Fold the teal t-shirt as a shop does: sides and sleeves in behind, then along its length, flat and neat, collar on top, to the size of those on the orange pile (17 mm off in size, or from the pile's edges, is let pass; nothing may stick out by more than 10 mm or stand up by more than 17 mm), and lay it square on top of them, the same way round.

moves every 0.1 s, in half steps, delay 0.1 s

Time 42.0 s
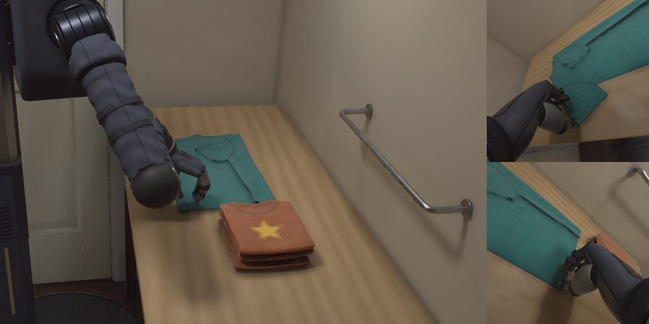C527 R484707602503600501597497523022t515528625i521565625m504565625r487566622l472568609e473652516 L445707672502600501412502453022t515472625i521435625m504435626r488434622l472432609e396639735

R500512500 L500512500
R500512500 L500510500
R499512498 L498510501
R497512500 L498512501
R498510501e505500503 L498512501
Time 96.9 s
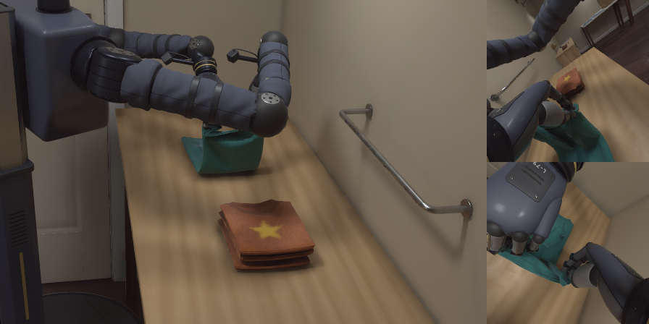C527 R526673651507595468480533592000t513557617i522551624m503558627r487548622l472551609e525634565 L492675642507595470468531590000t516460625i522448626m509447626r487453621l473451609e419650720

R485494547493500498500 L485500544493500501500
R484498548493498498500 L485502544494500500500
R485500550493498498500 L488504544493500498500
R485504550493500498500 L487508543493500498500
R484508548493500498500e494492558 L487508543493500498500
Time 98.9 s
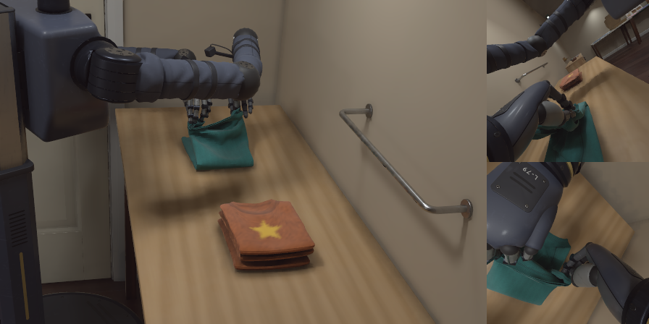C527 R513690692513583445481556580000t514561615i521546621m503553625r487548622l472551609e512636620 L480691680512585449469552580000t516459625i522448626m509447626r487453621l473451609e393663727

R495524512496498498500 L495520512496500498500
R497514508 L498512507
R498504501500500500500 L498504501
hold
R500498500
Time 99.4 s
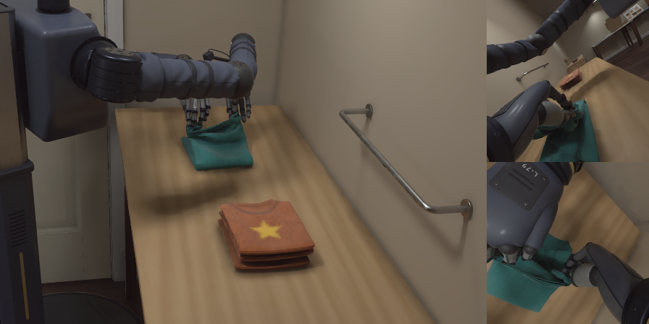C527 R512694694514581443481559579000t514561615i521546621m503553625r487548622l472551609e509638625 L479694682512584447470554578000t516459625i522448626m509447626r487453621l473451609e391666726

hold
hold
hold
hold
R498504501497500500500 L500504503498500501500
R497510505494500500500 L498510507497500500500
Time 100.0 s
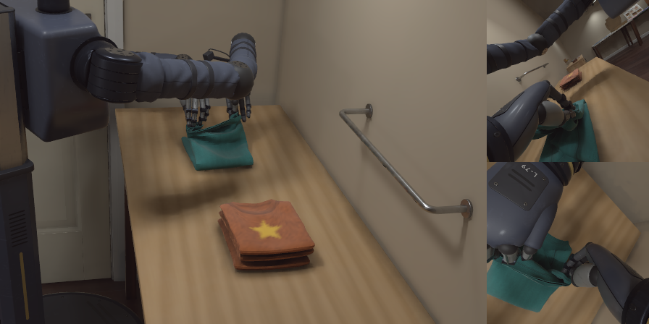C527 R512694695514581443481558579000t514561615i521546621m503553625r487548622l472551609e509638625 L479694682512584447470554579000t516459625i522448626m509447626r487453621l473451609e391666726

R496516511493500498500 L498514510496498498500
R496518511492500497500 L496516511493498498500
R495520512490500498500 L495518512493500498500
R496522511490500498500 L496520511494500500500
R496524511489500496500 L498522510494500500500
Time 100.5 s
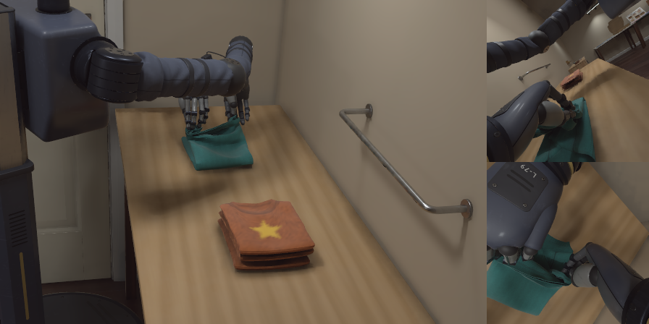C527 R511698697515577438482564575000t514561615i521546621m503553625r487548622l472551609e503639632 L478698685513581443470558576000t516459625i522448626m509447626r487453621l473451609e391668725

R495522510489500496500 L498522510493500498500
R495522510492500497500 L497520508493500498500
R498520507492500497500 L498518507494500500500
R500518506493500498500 L498516504496500498500
R498514504494500500500 L498512504497500500500e502500499
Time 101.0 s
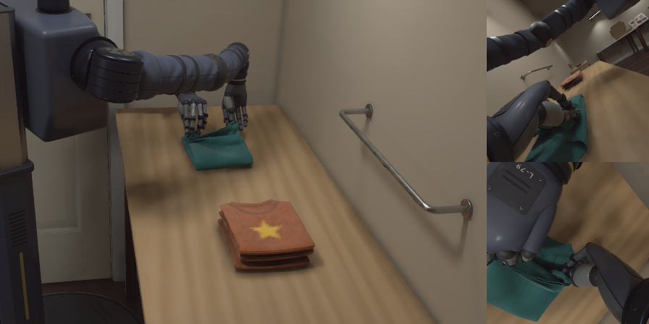C527 R510703699516571431484570569000t514561615i521546621m503553625r487548622l472551609e491640641 L478703687514578439470562572000t516459625i522448626m509447626r487453621l473451609e391671723

Le501496502
R498502501499500498500 L501502502
hold
hold
hold
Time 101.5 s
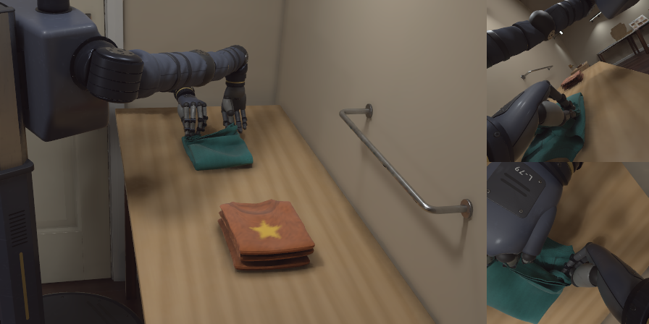C527 R510706700516568429484573566000t514561615i521546621m503553625r487548622l472551609e484639646 L478705688514577438470563571000t516459625i522448626m509447626r487453621l473451609e392671722

hold
hold
R500498500503500500500t506516488i498487493 L498498501t506455472
R500496500t505506496i499494497m501494496r500505500l500504500 Lt503467482i497518491m496509494r500495501l498495500
R500496500503500500500t502484506i500509502m500506499r500513500l499509500 L500498503t500493495i498500498m496496498r499486501l498488501
R498496501503498500500t501468509i501518503m500509499r500517500l500516500 L500498503t499512499i499488499m498488499r500483501l499480501
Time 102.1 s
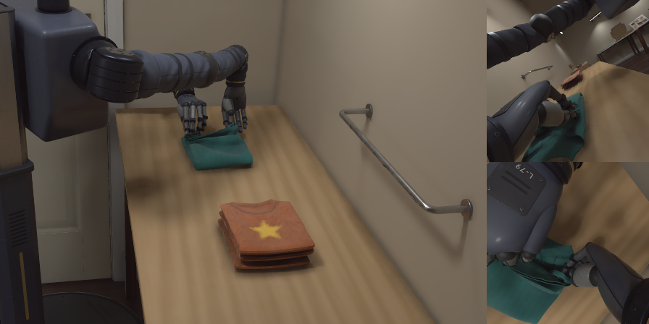C527 R510706700517569429484572567000t514561615i521546622m503553625r487549622l472552609e487640644 L478705688514577438470563571000t516459625i522447626m508446626r487452622l473450609e392671723

R498496501504498502500t502463510i501520504m500511500r501512500l500512500 Lt499517500i499483500m498486500r501489500l501484500
R500496500504500502500t503457511i501525505m500514501r500509500l500508500 L498498501t500519501i499485499m499487500r501491499l501491499
R500496500t503451511i501529506m501515502l501505500 L498498501t500509501i500494500m499495500l501497499
R498496501504500502500t505446510i501533506m501508501 L498496504t500502500i500501499
R498496507506500500500t503477502i498512501m501500500 L498496510m500502500
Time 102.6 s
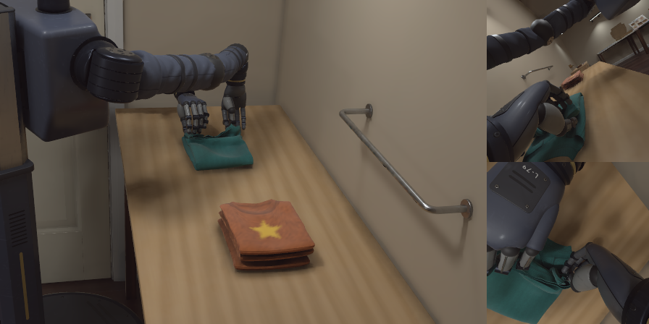C527 R510705700517571432483570569016t513535622i522563625m503568625r487567622l472567610e490640642 L478704688514577438470563571030t515475624i521430625m504431625r488434622l472431609e391670723

R498496510508500501500t499506500i499495500m500497500 L496496514503500500500
R495494515510500502500t498517500i499490500 L496496517506500500500t500499500m500501500
R496492517511500504500t499515500 L494496518507500502500
R496488517513500502500m500499500 L494494518507500502500
R496488517514500504500 L494492521507500502500
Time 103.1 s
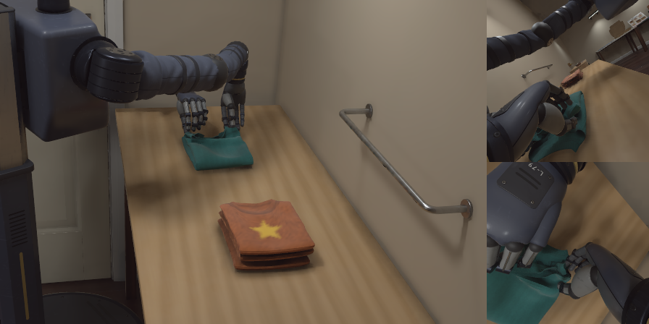C527 R509703703515576437482564574030t515523625i521569626m504568625r487568622l473570610e493640640 L477703692514579440470561573026t515474624i521432625m504433625r488432621l472430609e391669724

R496488517514500504500 L494488521508500501500
R496486517514500504500e516492488 L496486520508500501500
R496484517515500503500 L496486517507500502500
R496482514515500503500 L495486515507500502500
R498484510513500502500 L496484514507500502500
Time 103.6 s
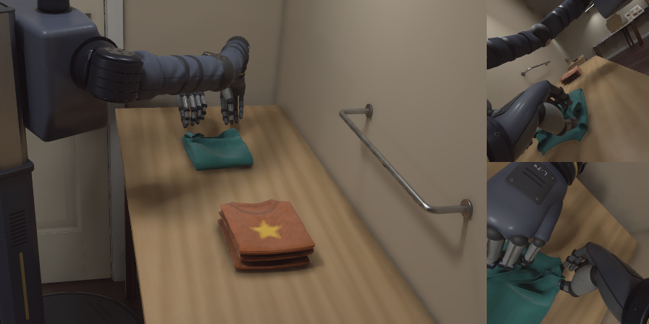C527 R508700709513584448480554582027t515526625i521568626m504567625r487568622l473570610e497638637 L475701698513583446469555577026t515474624i521432625m504433625r488432621l472430609e390665727

R498484510511500504500 L498484513507500502500
R498486507511500504500 L497486508506500500500
R498488507508500503500 L498488507506500500500
hold
hold
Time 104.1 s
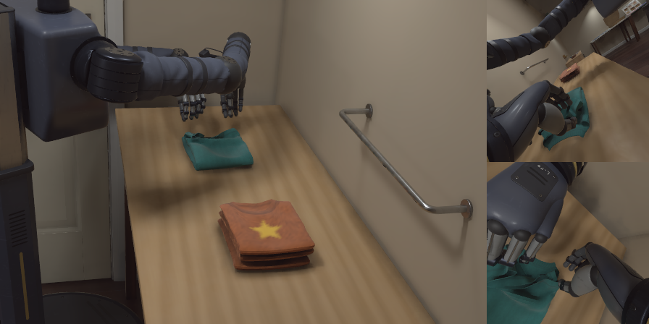C527 R507696711511590457479544587027t515526625i521568626m504567625r487568622l473570610e501638633 L474697701512586451468550581026t515474624i521432625m504433625r488432621l472430609e388662729

hold
hold
R505496488503500500500t500493500i500506500m500507500r500507500l500507500 L500496497503502500500t500509500i500491500m500491500r500490500l500490500
R509492477506500500500 L502494496507502502500t500517500i500483500m500483500r500483500l501485500
R512488468507500502500 L505494493511502504500e504484507
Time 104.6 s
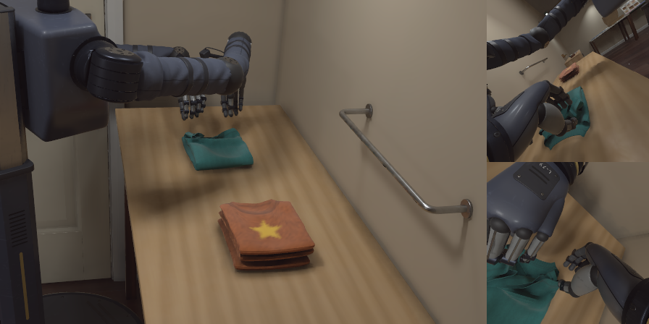C527 R507696710511590459479543588032t515523625i521571626m504570625r487571622l473573610e502638632 L474696701511587453469548582034t515478624i521428625m504428625r488428622l472425610e389662729

R513488463507500502500 L503494492513500502500i500491500r500491500e503482510
R513488460507500502500 L503492492513500502500l500496500
R513488457508500503500 L503494492514502504500l499497500
R513486454508500503500 L507494489515502503500
R515488450508500503500 L507494486518502503500
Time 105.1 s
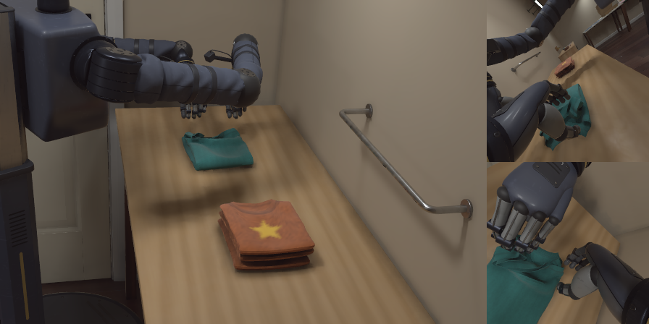C527 R511692700509593465478536591040t515519625i521574626m504574625r487575622l473576610e513640618 L475695700508593464468537587060t515491624i521416625m504416625r488415622l473413610e390658731

R514488446510500502500 L505494485517502504500
R513488444511500504500e531500426 L505494485517502504500
R511490443511498504500 L507496484517502504500
R512492440510498505500 L507496484520502504500
R510494438510500505500 L506500482520502504500
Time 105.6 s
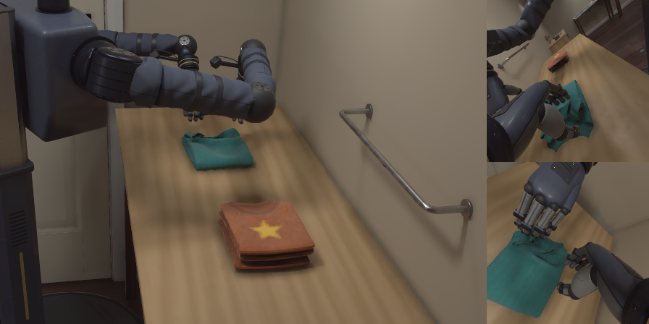C527 R514690686507597475476526594040t515519625i521574626m504574625r487575622l473576610e521641599 L477694696504598479469521593060t515491624i521416625m504416625r488415622l472413609e393654732

R510494438511500504500 L506500479520504504500
R506496437510500502500 L507500478520504504500
R506496437510500502500 L509500477520502504500
R503498436511498504500 L509502477517502504500
R502498438510498505500 L507504478517502504500
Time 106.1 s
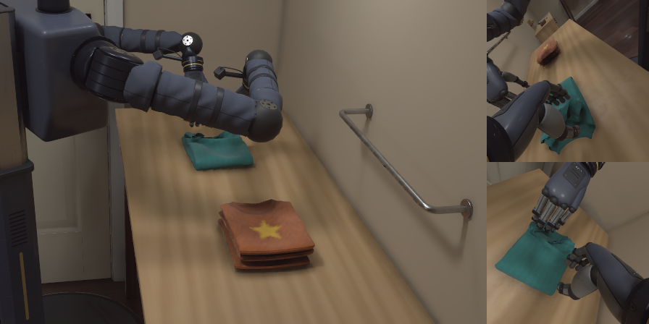C527 R516688669505599485476516596040t515519625i521574626m504574625r487575622l473576610e524643577 L479695691499600497471503596060t515491624i521416625m504416625r488415622l472413609e398650732

R500500439508500503500 L507504478518502503500
R500502442510500502500 L506504476518502503500
R500504442508500503500 L507504478515502503500
R500504445508500503500 L506506476514502504500e529486491
R500504450508498503500 L506506479514502504500e525484492
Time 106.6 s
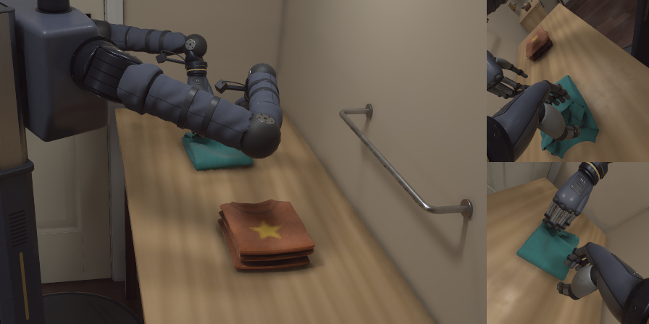C527 R516689654502600494475506597040t515519625i521574626m504574625r487575622l473576610e522643557 L481696686496599513473487595060t515491624i521416625m504416625r488415622l472413609e405647730

R498504454507498502500 L506506479513502502500
R497504460507500502500 L504506483510502502500
R497504466 L504504486510502502500
R499502480501500502500 L503504492
hold
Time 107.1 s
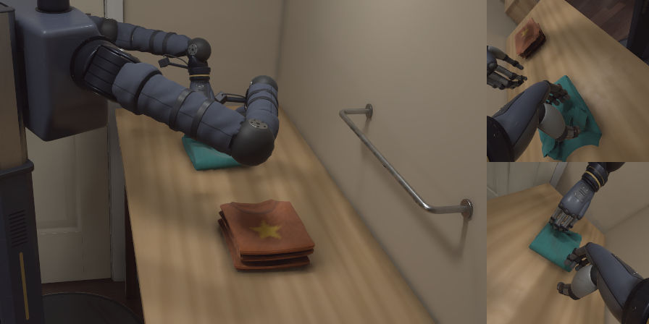C527 R516690643500600500474500597040t515519625i521574626m504574625r487575622l473576610e518640542 L482697682494597523475476594060t515491624i521416625m504416625r488415622l472413609e411645728

hold
R498500501
L498500501
L497508500500498500500
L496516501
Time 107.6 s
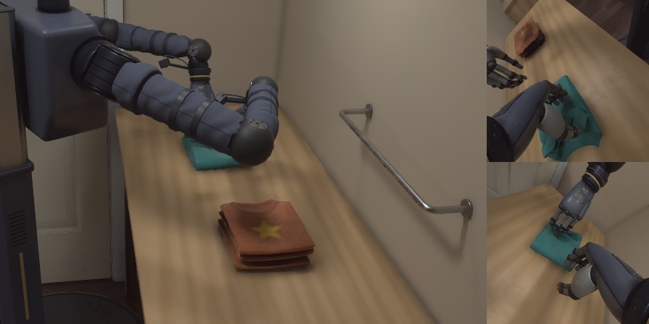C527 R516690643500600500474500597040t515519625i521574626m504574625r487575622l473576610e517640541 L482698682494597523475476594060t515491624i521416625m504416625r488415622l472413609e411645727

L497520503
L497520503
L497520505
L497518508
L495514512
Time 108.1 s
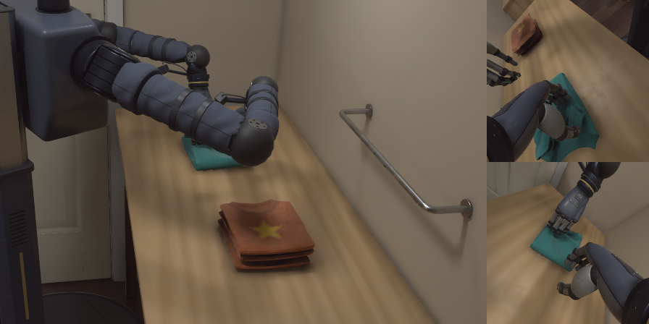C527 R516690643500600500474500597040t515519625i521574626m504574625r487575622l473576610e517640541 L481703683493597523474476594060t515491624i521416625m504416625r488415622l472413609e410647727

L495510515
L494506518
L494502521
L494500521
L494498521
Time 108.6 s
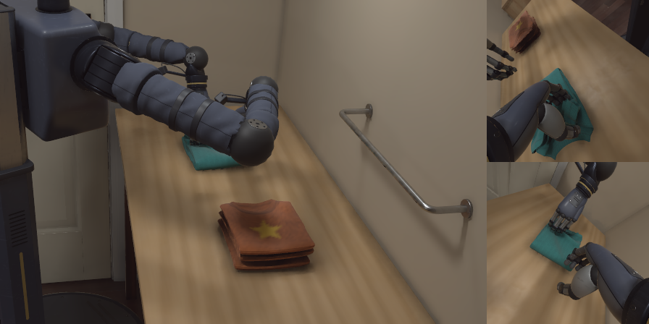C527 R516690643500600500474500597040t515519625i521574626m504574625r487575622l473576610e517640541 L480705687493597523474476594060t515491624i521416625m504416625r488415622l472413609e407648728

L494500521
L494500521
L494500521
L494498521
L494500521
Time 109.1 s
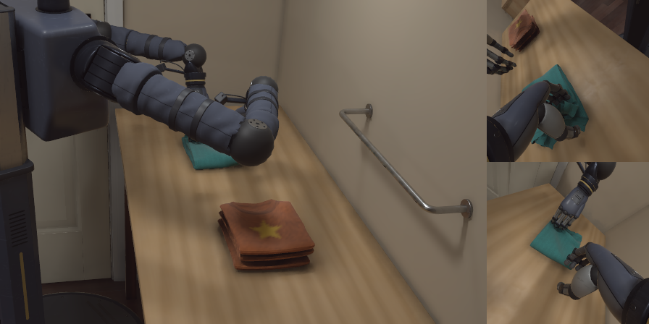C527 R516690643500600500474500597040t515519625i521574626m504574625r487575622l473576610e517640541 L478705693493597523474476594060t515491624i521416625m504416625r488415622l472413609e405648730

L494500521
L494500521
L494500521
L494502521
L494502521
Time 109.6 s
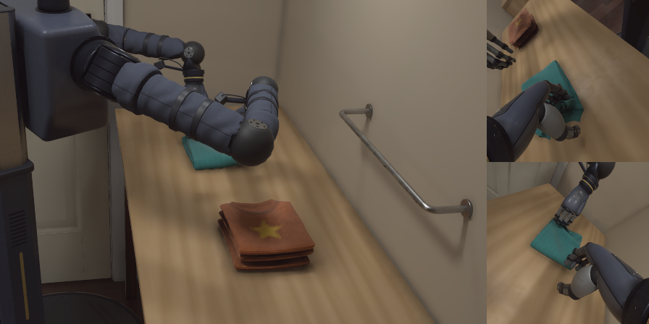C527 R516690643500600500474500597040t515519625i521574626m504574625r487575622l473576610e517640541 L477705698493597523474476594060t515491624i521416625m504416625r488415622l472413609e402648731

L494500521
L494500518
L496500511
hold
hold
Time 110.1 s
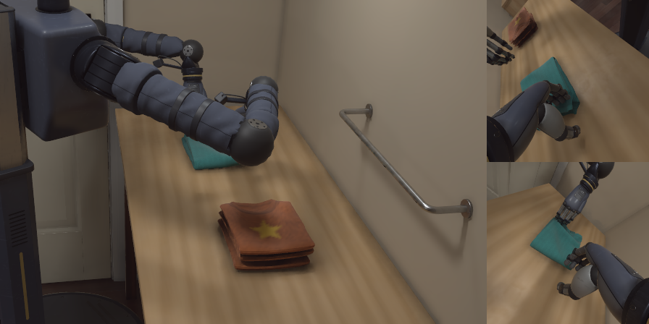C527 R516690643500600500474500597040t515519625i521574626m504574625r487575622l473576610e517640541 L476705703493597523474476594060t515491624i521416625m504416625r488415622l472413609e400647732

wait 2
L500500500
L500496500499498498500
L500490503496496498500e492492507
L498482507493496498500
L498478510492494497500
L498476513490492495500
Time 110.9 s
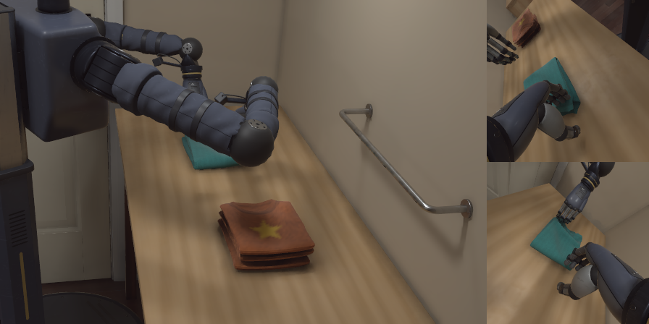C527 R516690643500600500474500597040t515519625i521574626m504574625r487575622l473576610e517640541 L476703703494598520472479594060t515491624i521416625m504416625r488415622l472413609e399646733

L497476515488492495500
L497476518488492495500
L498476523488492495500
L498478525488492495500
L498480528488490495500
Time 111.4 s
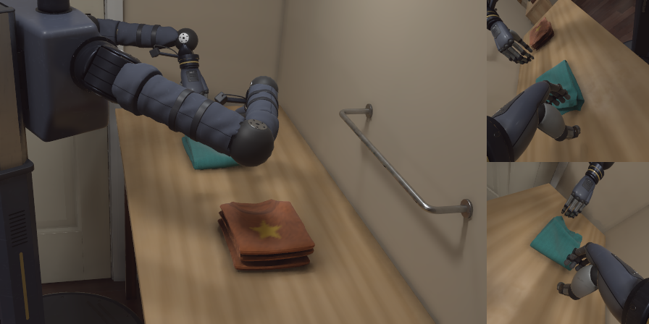C527 R516690643500600500474500597040t515519625i521574626m504574625r487575622l473576610e517640541 L475697707498600510464490593060t515491624i521416625m504416625r488415622l472413609e393646735

L498482531488490495500
L496484532488492495500
L496486532489492496500
L498488531489492496500
L499488530492494497500
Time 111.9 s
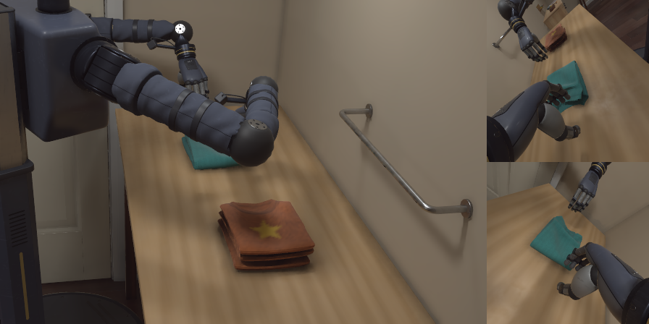C527 R516690643500600500474500597040t515519625i521574626m504574625r487575622l473576610e517640541 L475692715502600498456502590060t515491624i521416625m504416625r488415622l472413609e388646736

L497492527493494498500
L497494518496496498500
L499498508
L501500502499500498500
hold
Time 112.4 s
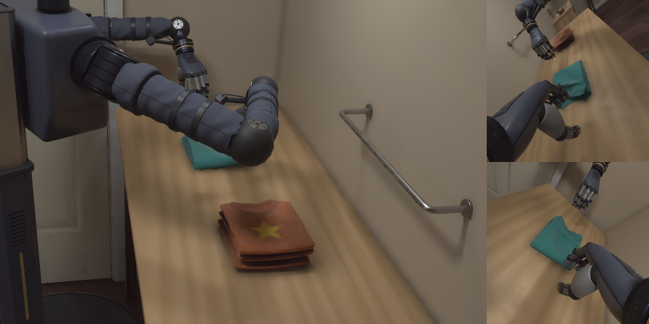C527 R516690643500600500474500597040t515519625i521574626m504574625r487575622l473576610e517640541 L474690720504600493453508588060t515491624i521416625m504416625r488415622l472413609e386646737

hold
R491504511t500504499i500497499m500499500r500497500l500497500
R484506521t500509499i500494499m500498500
R478510530503500500500t500503500i500497500m500499500
R478512532503502500500t500507499i500496500m500498500e508508525
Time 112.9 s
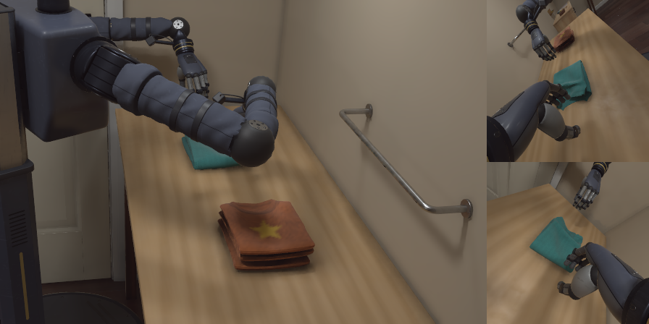C527 R514691645500600500474500597035t515523624i521571625m504573625r487573622l473574610e518641543 L475690720505600492453509588060t515491624i521416625m504416625r488415622l472413609e386646737

R475514532t500497500i500502500
R476514534
R476520531501502502500
R479522528503502500500
R483522523
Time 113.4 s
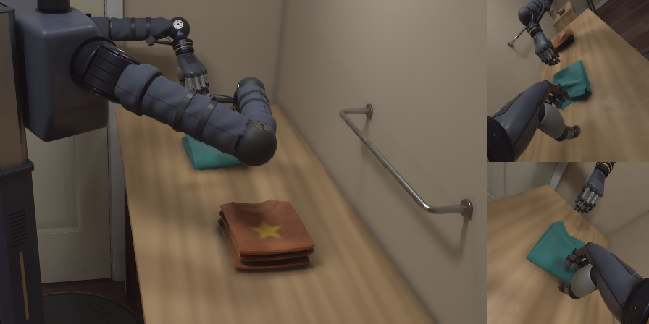C527 R508695654499600501475499597033t515523624i521571625m504572625r487572622l473574610e520645551 L474690720505600492453509588060t515491624i521416625m504416625r488415622l472413609e386646737

R486522517503502500500 L499498498
R489522515
R491522511
R494520508
R495518504503500500500
